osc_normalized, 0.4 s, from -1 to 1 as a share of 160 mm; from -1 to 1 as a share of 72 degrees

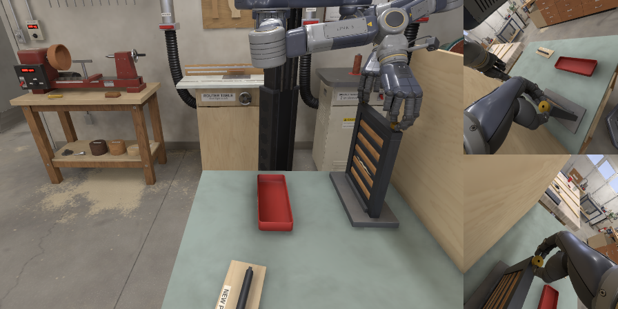R 580 -176 317, 0 0 -100, 87 -49 0, 19, tips 16 28 124, 24 62 125, 6 63 126, -10 41 63, -21 39 57. L 393 -58 316, 0 1 -100, -44 90 1, 20, tips 15 -27 124, 24 -62 125, 6 -61 125, -10 -40 65, -22 -39 58. Base. Camera 945 -837 578, -78 42 -47, 48 87 -3

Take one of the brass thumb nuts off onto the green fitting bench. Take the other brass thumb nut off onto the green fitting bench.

[0.001, 0.000, 0.008, 0.000, -0.001, 0.417, 0.92, 0.003, 0.042, -0.019, 0.001, -0.015, -0.007, -0.004, -0.016, -0.011, 0.001, 0.000, -0.017, -0.003, 0.004, -0.020, 0.002, 0.003, 0.008, 0.003, 0.000, 0.425, 0.91, 0.007, -0.017, -0.008, 0.001, 0.008, -0.003, -0.004, 0.013, -0.011, 0.000, 0.000, -0.015, 0.003, 0.000, -0.012, 0.000, 0.000, 0.000]
